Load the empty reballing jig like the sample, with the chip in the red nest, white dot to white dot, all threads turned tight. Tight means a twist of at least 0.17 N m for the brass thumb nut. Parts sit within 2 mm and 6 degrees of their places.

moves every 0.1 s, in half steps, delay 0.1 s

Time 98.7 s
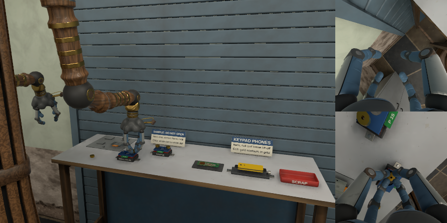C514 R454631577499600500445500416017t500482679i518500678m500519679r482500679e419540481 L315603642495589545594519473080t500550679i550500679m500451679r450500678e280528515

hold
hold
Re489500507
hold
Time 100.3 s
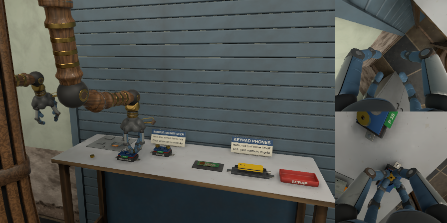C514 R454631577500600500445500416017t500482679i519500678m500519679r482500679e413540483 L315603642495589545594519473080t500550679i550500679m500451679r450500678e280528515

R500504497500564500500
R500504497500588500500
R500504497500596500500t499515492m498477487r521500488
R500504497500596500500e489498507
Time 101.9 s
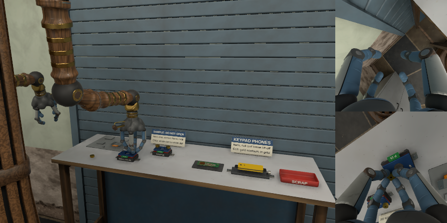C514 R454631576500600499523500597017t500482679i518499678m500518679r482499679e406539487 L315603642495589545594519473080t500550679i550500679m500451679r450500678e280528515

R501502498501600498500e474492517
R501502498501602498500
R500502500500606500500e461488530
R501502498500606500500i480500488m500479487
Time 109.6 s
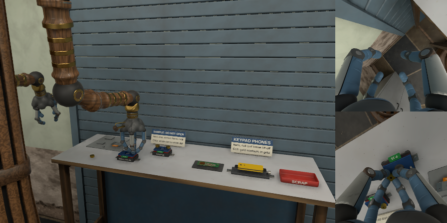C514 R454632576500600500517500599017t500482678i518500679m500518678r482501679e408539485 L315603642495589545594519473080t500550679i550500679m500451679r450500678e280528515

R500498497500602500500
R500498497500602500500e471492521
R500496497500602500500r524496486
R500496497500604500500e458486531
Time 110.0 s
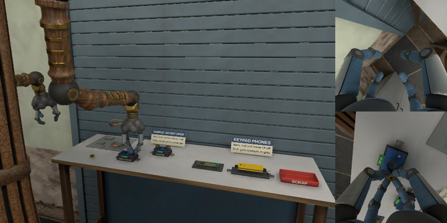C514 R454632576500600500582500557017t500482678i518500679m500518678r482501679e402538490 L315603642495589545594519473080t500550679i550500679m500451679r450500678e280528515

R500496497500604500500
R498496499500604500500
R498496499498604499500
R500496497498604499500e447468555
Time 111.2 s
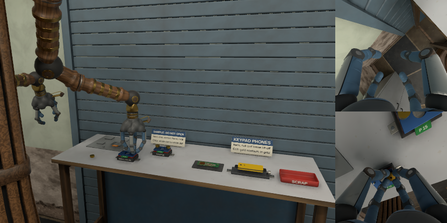C514 R454632576499600501477500403017t500481679i519499679m500518678r482500679e376515525 L315603642495589545594519473080t500550679i550500679m500451679r450500678e280528515

R500496497498604499500
R500496497500598500500
R501496498500560500500
hold
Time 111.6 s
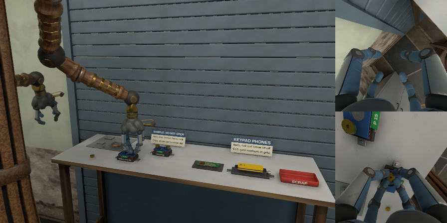C514 R454632576500600501422500437017t500481679i519499679m500517678r482500679e376505536 L315603642495589545594519473080t500550679i550500679m500451679r450500678e280528514

hold
hold
Rt500508496i488501494m499490495r512499494
R501496498500496500500t500501500i499500500m500499500r501500500e504506495
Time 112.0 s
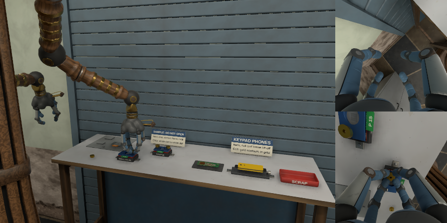C514 R454632576500600500422500438018t500480679i519499679m500518678r482500679e376505536 L315603642495589545594519473080t500550679i550500679m500451679r450500678e280528514

R501496498500490500500t500499500i501500500m500501500r499500500
R501498498500480500500t500499499i501500499m500502499r499500499
R501498498500446500500t500499499i502500499m500502499r498500499
R501498498500412500500t500498499i502500499m500503499r498500499
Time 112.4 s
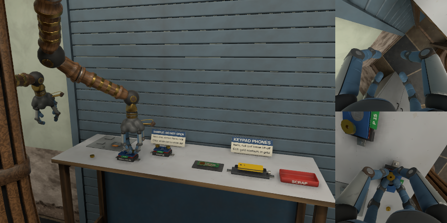C514 R454632576500600500431500428022t500478679i521499680m500519678r480499680e376507534 L315603642495589545594519473080t500550679i550500679m500451679r450500678e280528515

R502498497500400500500t500495500i506500500m500506501r493501500
R502498497502398501500i505500499r494501500
R501498498502396501500t500498500i503500499r496500500
R501500498502396501500r499500500e524550437
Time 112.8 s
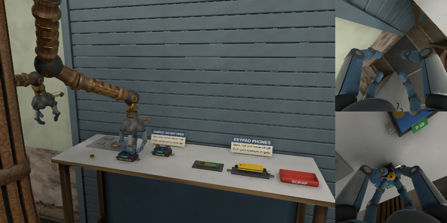C514 R454631576500600499511499401032t500473679i527500679m500525678r474500679e377519520 L315603642495589545594519473080t500550679i550500679m500451679r450500678e280528515

R501500498502398501500t500501500i499500501
R502500497502398501500i499500501
R502498497502398501500
R502498497502398501500
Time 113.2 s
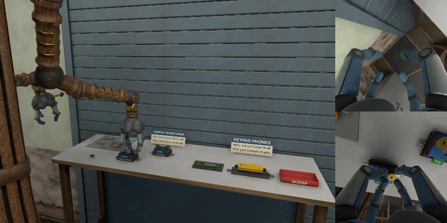C514 R454631576500600499579499438032t500474679i526500679m500525678r474500679e384528506 L315603642495589545594519473080t500550679i550500679m500451679r450500678e280528515

R502500497502398501500
R501500498502398501500
R501500498502398501500
R501498498500398503500
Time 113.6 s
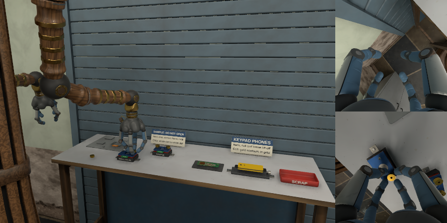C514 R454631576501600500600499503032t500474679i526500679m500525679r474500679e392534497 L315603642495589545594519473080t500550679i550500679m500451679r450500678e280528515

R501498496499398502500
R501500496502398501500e539512472
R501500498502398501500
R501498498502398501500
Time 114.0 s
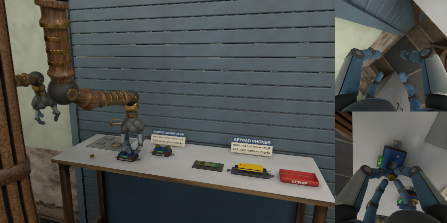C514 R454632576501600499568500574032t500474679i526500679m500525679r474500679e403538489 L315603642495589545594519473080t500550679i550500679m500451679r450500678e280528515

R501498498502400501500
R501498498502402501500
R500500497500402500500e508502496
R501500496500402500500
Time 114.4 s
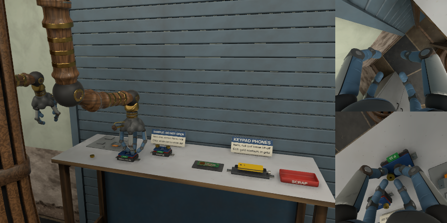C514 R454632576501600500487500599032t500474679i526500679m500525679r474500679e409539485 L315603642495589545594519473080t500550679i550500679m500451679r450500678e280528515

R500498497500404500500
R500498497500406500500
R500498497500408500500
R502500497500408500500
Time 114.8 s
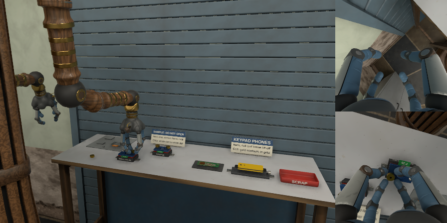C514 R454631576501600500424500565032t500474679i526500679m500525679r474500679e411540483 L315603642495589545594519473080t500550679i550500679m500451679r450500678e280528515

R501500498502406501500
R498498499502406501500e499500502
R500498497500406500500
R498498499500406500500
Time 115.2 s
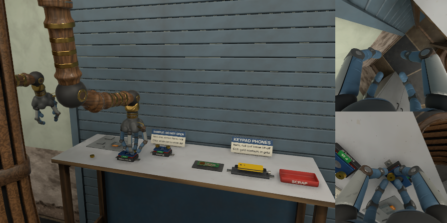C514 R454631576500600500400500507032t500474679i526500679m500525679r474500679e412540483 L315603642495589545594519473080t500550679i550500679m500451679r450500678e280528515

R501500496500408500500
R500498497500408500500
R500498497500410500500
R501498498502438501500
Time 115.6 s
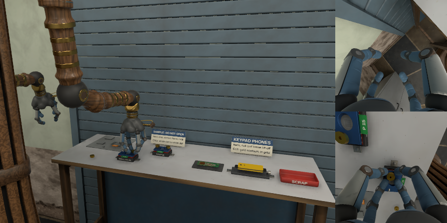C514 R454631576500600500420500440032t500474679i526500679m500525679r474500679e413540483 L315603642495589545594519473080t500550679i550500679m500451679r450500678e280528515

hold
hold
R500500497501500498500
hold
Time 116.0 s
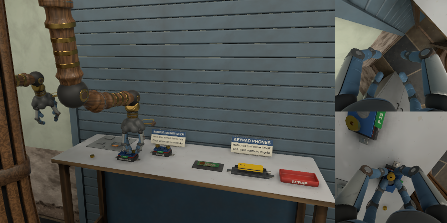C514 R454632576500600500433500426032t500474679i526500679m500525679r474500679e414540483 L315603642495589545594519473080t500550679i550500679m500451679r450500678e280528515

R500498497t500502500i497500500m500499501r502500500
R500498497500502500500t500506500i494500500m500496501r505500500
Rm500495500r505500500
R500500497500506500500t500506500i494500500m500494500r506500500
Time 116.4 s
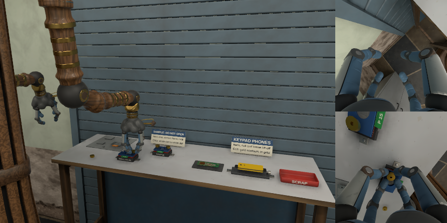C514 R454632576500600500432500426025t500479679i522500680m500523680r477500679e414540482 L315603642495589545594519473080t500550679i550500679m500451679r450500678e280528515

R500498497500514500500t500501499i493500499m500494499r506500499
R500498497500542500500t500500499i499500499m500494499r506500499
R500500497500574500500t500504498i495501497m500496498r503500498
R500500497500590500500t500510496i487502493m500489494r511499494e491498505
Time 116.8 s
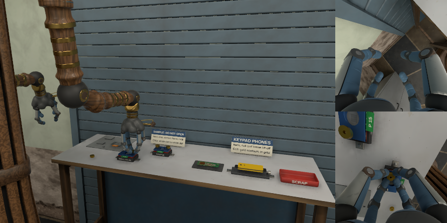C514 R454631576500600500412500452020t500479679i520499680m501519680r481501680e413540483 L315603642495589545594519473080t500550679i550500679m500451679r450500678e280528515

R500498497500592500500t500515493i479502488m499482489r519499489
R500498497500592500500t500517491i476501486m499478486r523498486
R500498497500594500500t500516491m499479487
R500498497500594500500
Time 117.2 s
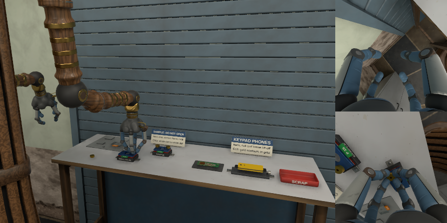C514 R454632576500600500402500522017t500481679i518499679m500518678r481501679e412540483 L315603642495589545594519473080t500550679i550500679m500451679r450500678e280528515

R500498497500594500500i478501487e489498507
R500498497500594500500
R500498497500594500500
R500496497500594500500e488498506
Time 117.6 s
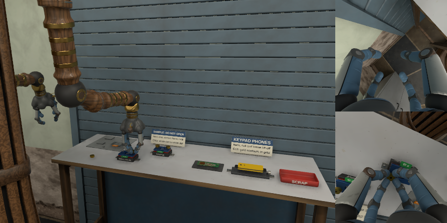C514 R454632576500600500441500581017t500481679i518500679m500518678r481501679e411539484 L315603642495589545594519473080t500550679i550500679m500451679r450500678e280528515

R500496497500594500500
R500498497500596500500
R500496497500598500500e485498509
R500496497500598500500
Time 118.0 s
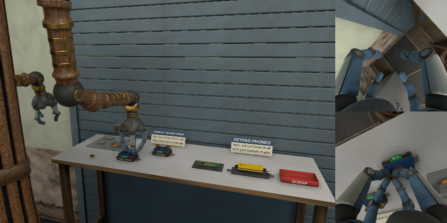C514 R454632576500600500512500599017t500481679i518500679m500518679r481501679e408539486 L315603642495589545594519473080t500550679i550500679m500451679r450500678e280528515

R500498497500600500500e477494513
R500496497501602498500
R498496496501602498500e470492519
R500496497500602500500
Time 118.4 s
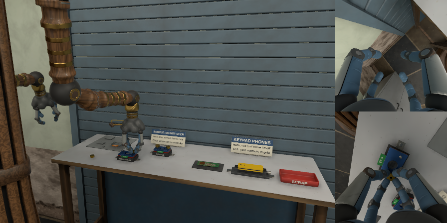C514 R454632576500600500578500562017t500482679i518500679m500518679r481501679e403538489 L315603642495589545594519473080t500550679i550500679m500451679r450500678e280528515

R500496497500602500500
R500496497500604500500e454484535
R500496497500604500500t500515492i478500487m498478487r522497487
R498496496500602500500
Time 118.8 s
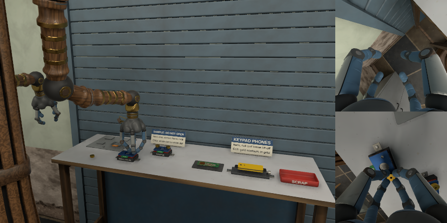C514 R454632576499600500599501487017t500482679i518500679m500518679r481501679e393534497 L315603642495589545594519473080t500550679i550500679m500451679r450500678e280528515

R498496496498602499500
R500496497498602499500
R500496497498602499500
R498496496498604499500
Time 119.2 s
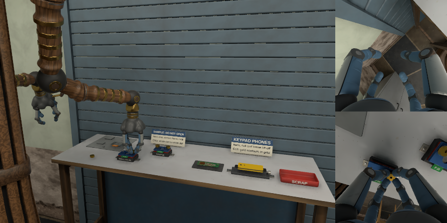C514 R454632576499600500561500421017t500482679i518500679m500518679r482501678e384527508 L315603642495589545594519473080t500550679i550500679m500451679r450500678e280528515

R498496496498604499500
R498496499498602499500
R498496499500602500500
R500496497500602500500
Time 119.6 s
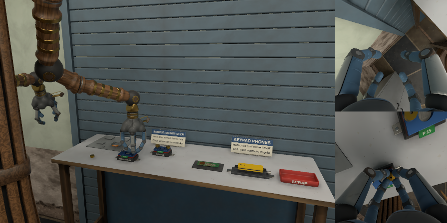C514 R454632576499600500486500401017t500481679i518499679m500518678r482500678e377517522 L315603642495589545594519473080t500550679i550500679m500451679r450500678e280528515

R500496497498604499500
R498496499498604499500
R498496499498574499500
R500496497500532500500
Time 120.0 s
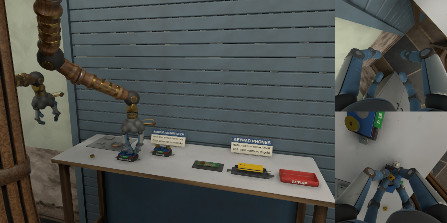C514 R454632576500600500425500434017t500481679i518499679m500518678r482500679e376507534 L315603642495589545594519473080t500550679i550500679m500451679r450500678e280528514

Rt500516491m498480488r522497487
hold
Rt500515491i479501488m498481488r521497487
Rt500508496i490501495m499491495r510499495
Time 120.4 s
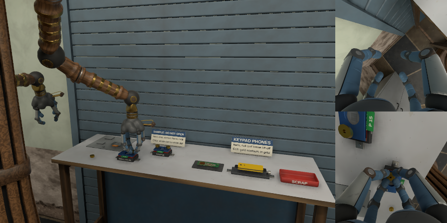C514 R454632576500600501422501437017t500481679i518499679m500517678r482499679e375507534 L315603642495589545594519473080t500550679i550500679m500451679r450500678e280528514

R500496500499496502500t500501500i500500501m501500500r500501500
R500496500499492502500t500499500i501500500m500501500r499500500
R501496498500488500500t500499500i501500500m500502500r498500500
R501498498500460500500t500498499i501500498m500502499r498500499
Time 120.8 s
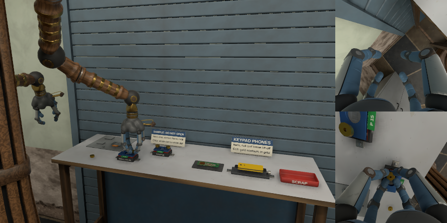C514 R454632576500600500425500434021t500478680i521499680m500519679r480499679e376507534 L315603642495589545594519473080t500550679i550500679m500451679r450500678e280528515

R501498498500422500500t500498499i502500499m500503500r497500500
R501498498502402501500t500495499i506500499m500506500r495500500
R502498497502398501500t500496499i505500499
R502500497502398501500t500498499e518550435
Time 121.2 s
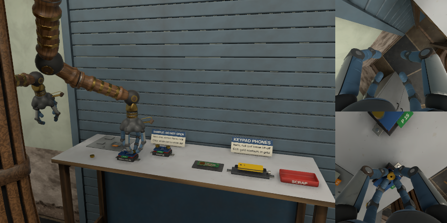C514 R454631576500600499474499403029t500474679i524499679m500523678r476499679e376514527 L315603642495589545594519473080t500550679i550500679m500451679r450500678e280528515

R501500498502396501500i501501500
R501500498502396501500t500501500
R502500497502398501500
R502498497502398501500i499500500
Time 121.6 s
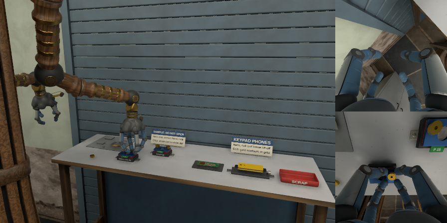C514 R454632576500600499552499414032t500474678i527500679m500525678r474499679e381524513 L315603642495589545594519473080t500550679i550500679m500451679r450500678e280528515

R501498498502398501500
R501500498502398501500
R501500498502398501500
R502498497502398501500
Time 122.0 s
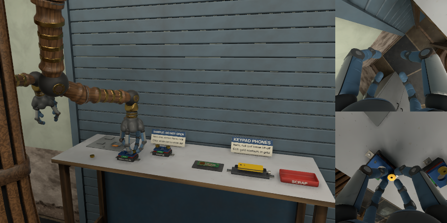C514 R454632576501600499599499487032t500474679i526500679m500526678r474499679e392534497 L315603642495589545594519473080t500550679i550500679m500451679r450500678e280528515

R502498497502398501500
R502500497502398501500
R502500497500398503500
R500498497500398503500e530508485
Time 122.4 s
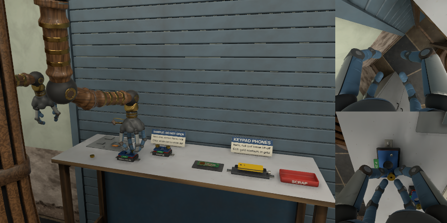C514 R454632576501600499579500561032t500474679i526500679m500526678r474499679e403538488 L315603642495589545594519473080t500550679i550500679m500451679r450500678e280528515

R500498497502400501500
R500498500502402501500
R502500497500402500500
R500500497500402500500
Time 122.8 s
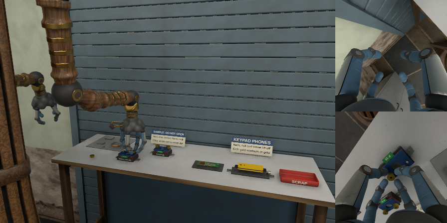C514 R454631576501600500514500599032t500474679i526500679m500526678r474499679e408539485 L315603642495589545594519473080t500550679i550500679m500451679r450500678e280528515

R500498497500404500500e507500498
R501498498502404501500
R500498497502404501500
R501500496500406500500
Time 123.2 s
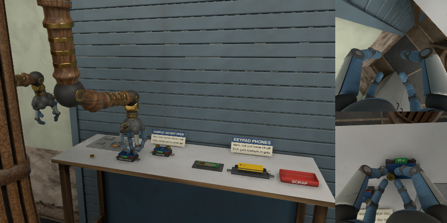C514 R454631576500600500443500582032t500474679i526500679m500526678r474499679e411540483 L315603642495589545594519473080t500550679i550500679m500451679r450500678e280528515

R501500498500406500500
R500498497500406500500
R500498497500408500500
R500498497500408500500
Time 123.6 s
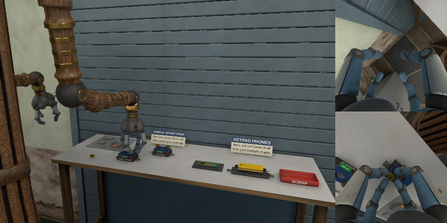C514 R454632576500600500403500524032t500474679i526500679m500526678r474499679e413540483 L315603642495589545594519473080t500550679i550500679m500451679r450500678e280528515

R500498497500406500500e499500502
R500498497500406500500
R498498499502406501500
R501500498502406501500
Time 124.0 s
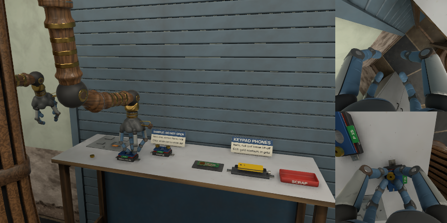C514 R454631576500600500412500453032t500474679i526500679m500526678r474499679e413540483 L315603642495589545594519473080t500550679i550500679m500451679r450500678e280528515

R501500498500422500500
R500498497501460498500
R500498497
R501500496500500500500
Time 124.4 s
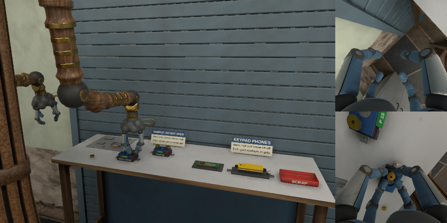C514 R454631576500600500434500425032t500474679i526500679m500526678r474499679e414540482 L315603642495589545594519473080t500550679i550500679m500451679r450500678e280528515

hold
hold
R501498498t500504500i496500500m500496500r505501500
R501498498500502500500
R500498497500508500500t500504500i495500500m500496500r505500500
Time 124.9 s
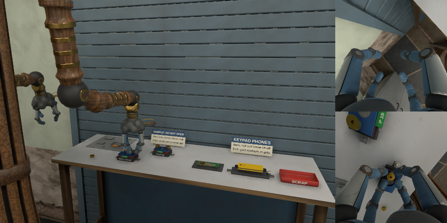C514 R454632576500600500434500425031t500475679i525500679m500525678r475500679e414540483 L315603642495589545594519473080t500550679i550500679m500451679r450500678e280528515

R500498497502518501500t500504500i495500500m500496500r506500500
R500498497502548501500t500504500i495500500m500496500r505500500
R500500497500578500500t500499500i495500500m500496500r506500500e492500504
R500500497500590500500t500499500i500500499m500495500r501500499
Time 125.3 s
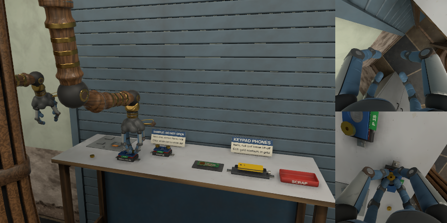C514 R454631576499600500416500446021t500480679i520500680m500520679r480501680e413540483 L315603642495589545594519473080t500550679i550500679m500451679r450500678e280528515

R500500497500594500500t500505498i493501496m500494497r509499495
R500500497500594500500t500512495i484501491m499486492r517499490
R500500497500594500500t500517491i477501486m499479486r525499485
R500498497500594500500e488498509
